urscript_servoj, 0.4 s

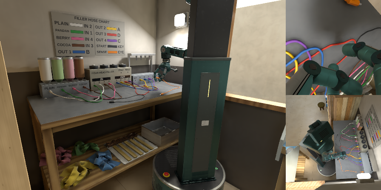R joints -38 -15 116 -6 -101 -85, 208 187 91, -29 47 -83, -44 71 55, 35, tips 0 29 106, 21 12 152, -20 12 153. Torso joints 792. Base. Camera -995 522 298, 95 -17 -25, -17 -99 1
servoj([-0.6645, -0.2627, 2.0232, -0.1131, -1.7708, -1.4880])
rq_move(195)
set_thumb([0.000, 0.029, 0.106])
set_index([0.021, 0.012, 0.152])
set_middle([-0.020, 0.012, 0.153])
set_torso([0.792])
set_base([0.000, 0.000, 0.0000])

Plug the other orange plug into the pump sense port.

servoj([-1.1347, -0.3697, 2.0181, -0.2262, -1.7373, -1.2194])
rq_move(196)
set_middle([-0.021, 0.012, 0.152])
